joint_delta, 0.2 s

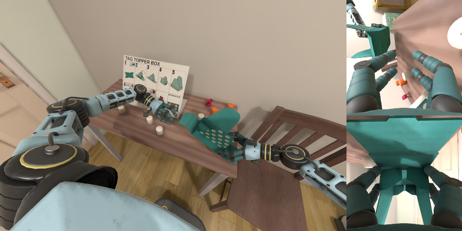R joints 59 55 -82 101 -49 39 13, 459 -54 83, 6 88 -47, -100 6 0, 75, tips 19 -48 132, 19 43 133, -19 52 132, -19 -52 131. L joints 52 63 -68 78 144 -75 -100, 474 230 96, -5 -90 -42, 3 42 -91, 27, tips 19 22 131, 19 -22 131, -19 -22 131, -19 22 131. Torso joints 669. Base. Head 27 48. Camera 123 37 567, 59 31 -74, 46 -89 0

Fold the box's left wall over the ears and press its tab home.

R499500500500501500499502t500501500i500499500m500490501r500510501 L506491493541477544532499t500500500i500500500m500500500r500500500
